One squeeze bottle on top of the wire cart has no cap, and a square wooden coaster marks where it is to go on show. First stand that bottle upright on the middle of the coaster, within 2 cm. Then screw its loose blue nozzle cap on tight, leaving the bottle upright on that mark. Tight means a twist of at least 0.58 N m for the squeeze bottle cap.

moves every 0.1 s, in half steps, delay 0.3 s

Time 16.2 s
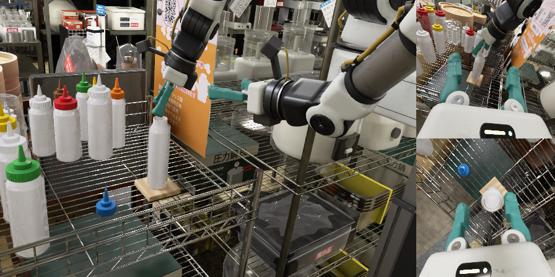C524 R479571442464593495489501599057e528457415 L514547410430512571571500570072e571484323

R437510428508486469500
R456506448506490473500
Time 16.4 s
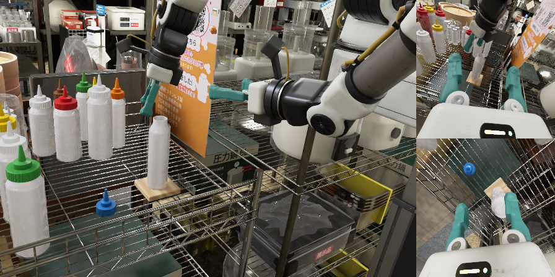C524 R472570436474596495484500599062e527460409 L514547410430513571571500570072e571484323

R473502466503492481500
R488498484501496490500
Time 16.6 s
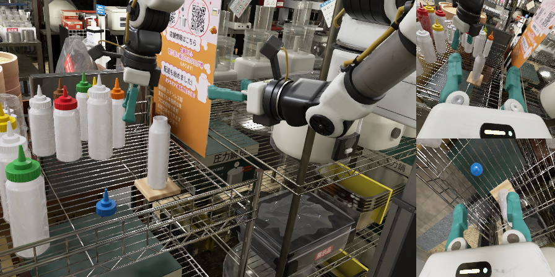C524 R464572428485599497479500598064e525469401 L513547410430513571571500570072e571484323

hold
hold
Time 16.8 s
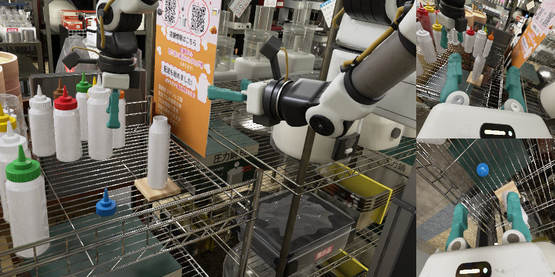C524 R459573422496600499475500597064e522476398 L513547410430513571571500570072e571484323

R504498499500500502500
hold
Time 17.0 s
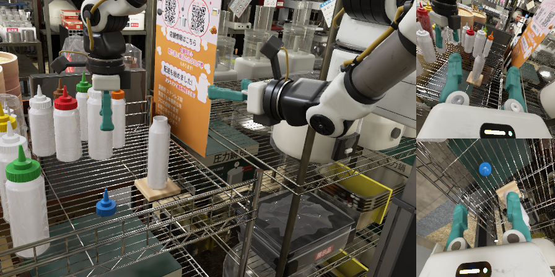C524 R457573420501600500473501596064e521480398 L514547410430513571571500570072e571484323

hold
R502500500 L504502499
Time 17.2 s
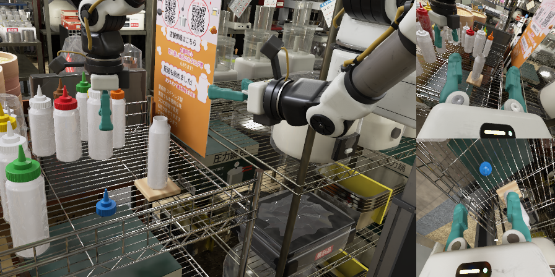C524 R457573420501600500473501596064e521480398 L514547410430513571571500570072e571484323

R502510500e498514502 L504510499e500514500
R504524499e498530502 L504524499e500528500
